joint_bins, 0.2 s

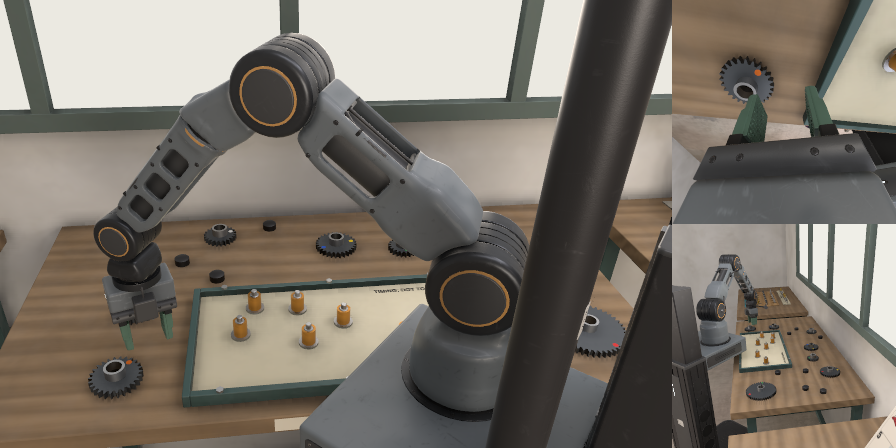R joints -19 44 97 0 39 46, 519 154 78, 0 0 -100, -46 -89 0, 49. Torso joints 579. Base. Camera -138 577 710, 50 -70 -51, -81 -59 2

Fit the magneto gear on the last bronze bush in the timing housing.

117 145 100 126 139 106 133 128 128 128 128
